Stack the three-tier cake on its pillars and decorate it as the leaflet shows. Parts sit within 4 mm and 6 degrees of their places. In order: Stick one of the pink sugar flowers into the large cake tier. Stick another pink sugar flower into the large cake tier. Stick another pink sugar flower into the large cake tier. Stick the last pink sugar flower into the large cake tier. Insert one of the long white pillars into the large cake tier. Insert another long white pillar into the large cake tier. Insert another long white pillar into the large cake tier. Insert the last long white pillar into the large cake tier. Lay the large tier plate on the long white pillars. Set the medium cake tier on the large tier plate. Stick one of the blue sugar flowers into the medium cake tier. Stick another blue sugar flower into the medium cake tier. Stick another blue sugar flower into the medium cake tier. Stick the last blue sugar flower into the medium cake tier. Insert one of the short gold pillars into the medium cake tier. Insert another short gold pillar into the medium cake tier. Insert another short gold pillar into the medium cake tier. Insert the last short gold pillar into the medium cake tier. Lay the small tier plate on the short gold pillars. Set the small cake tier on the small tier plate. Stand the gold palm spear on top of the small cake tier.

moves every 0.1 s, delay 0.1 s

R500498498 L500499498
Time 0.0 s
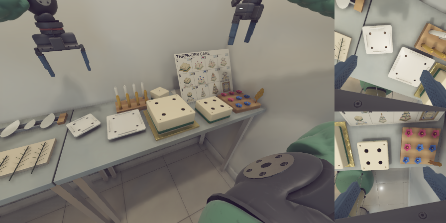C537 R579522404500600500584500555110e664512322 L407543370500600500583500555110e341504263 E467537

L500499498 B500502497
B499507487
B497514475
B496521462
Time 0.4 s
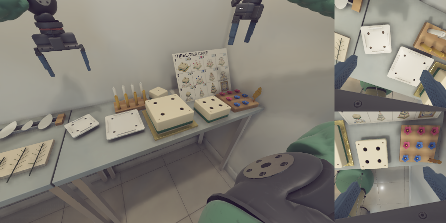C537 R579522404500600499584500555110e664512321 L407543369500600499583500555110e341504262 E467537

B495527451
B494532441
B494537432
B494541424
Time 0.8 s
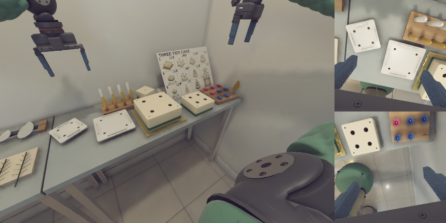C537 R579522404500600500584500555110e664512321 L407543369500600500583500555110e341504262 E467537

B494543422
B493544419
B493543420
B494542422
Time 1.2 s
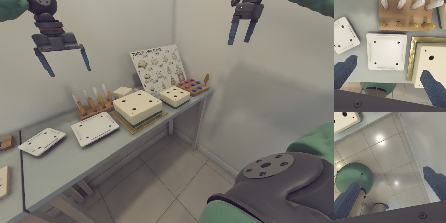C537 R579522404500600500584500555110e664512322 L407543370500600500583500555110e341504263 E467537

B494539428
B494536433
B495531445
B496525455
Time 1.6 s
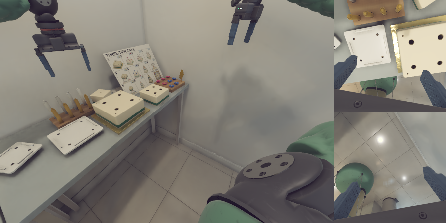C537 R579522404500600500584500555110e664512322 L407543370500600500583500555110e341504263 E467537

B496518466
B497510480
hold
hold
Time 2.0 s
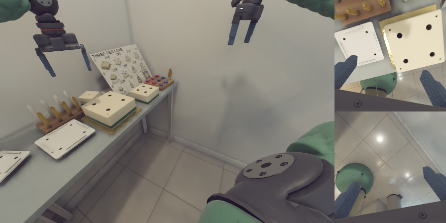C537 R579522404500600500584500555110e664512322 L407543370500600500583500555110e341504264 E467537

hold
hold
hold
hold
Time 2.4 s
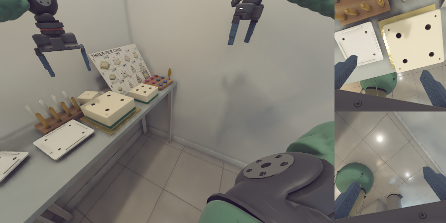C537 R579522404500600500584500555110e664512322 L407543370500600500583500555110e341504262 E467537

hold
hold
E504498
E523489
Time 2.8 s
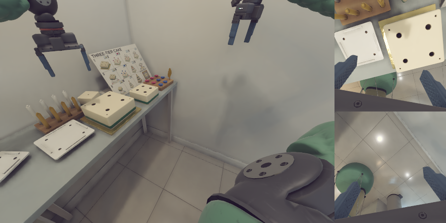C537 R580522404500600500584500555110e664512321 L407543370500600500584500555110e341504263 E467537

E555475
E588460
E611450
E615448
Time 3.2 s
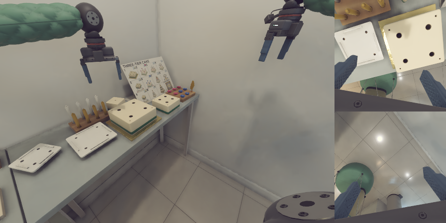C530 R626525373500600500596500529110e684515270 L452546390500600500596500529110e358507306 E484529

E600455
E568469
hold
hold
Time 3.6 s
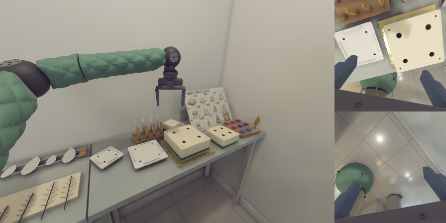C521 R669529321500600500600500494110e688519204 L510550396500600500600500494110e393511349 E503520

hold
hold
hold
hold
R503508496e498496497
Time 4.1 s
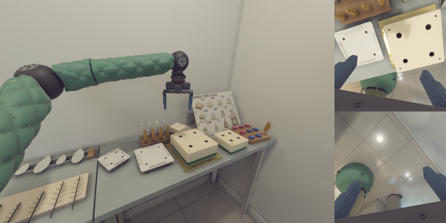C520 R670529318500600500600500493110e687519201 L513550396500600500600500493110e395511351 E504520

R509520494e496495488
R515533491e497501484
R519540491e500510486
R522546494e502513491
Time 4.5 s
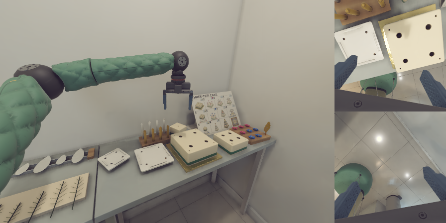C520 R676541315500600500600500493110e686519193 L513550396500600500600500493110e396511351 E504520

R523548500e503511497
R522546510e507513509
R520542519e514528524
R517536532e520542540
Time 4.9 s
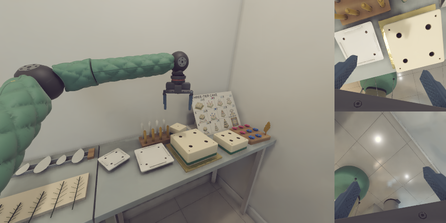C520 R686562319499600500600501493110e688525194 L513550396500600500600500493110e396511351 E504520

R512526540 L499499499
R506517540
R501509535
R498505530
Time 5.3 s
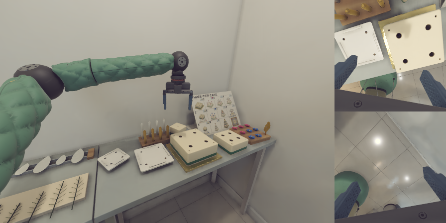C520 R689570335499600500600500493110e694543211 L513550396500600500600500493110e395511351 E504520

R496504527
R494503524e503566552
R493502522e499549546
R491500522e497532542
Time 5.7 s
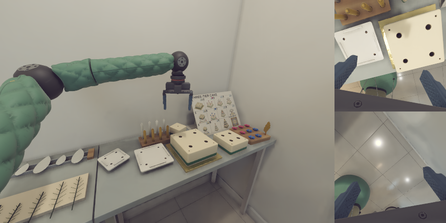C520 R687573346499600500600501492110e696565229 L513551395500600500600500493110e395511351 E504520

R490500522e497520536
R487499524e496511536
R486498525e496506534
R485498526e495504534
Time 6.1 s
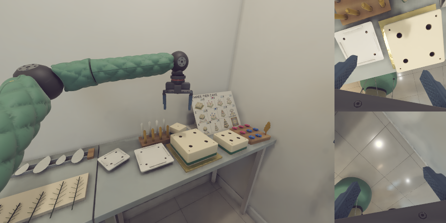C520 R683573356500600500600500493110e695569241 L513550395500600500600500493110e395511350 E504520

R482498528e494504537
R475497535e492501542
R469497540e490498547
R465495543e488492549
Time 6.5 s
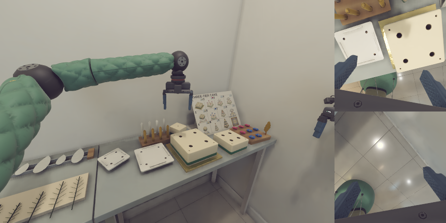C520 R674572370500600499600500493110e692568257 L513549395500600500600500493110e395510350 E504520

R465494542e487486547
R464494542e486482545
R466495539e485480542 Le506504504
R470495535e484483539
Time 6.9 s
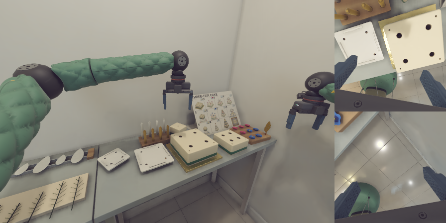C520 R661571386500600499600500493110e688563269 L513550395500600500600500493110e395511350 E504520

R475495530e486486532
R482496521e488490526
R488497513e491493519
R494498505
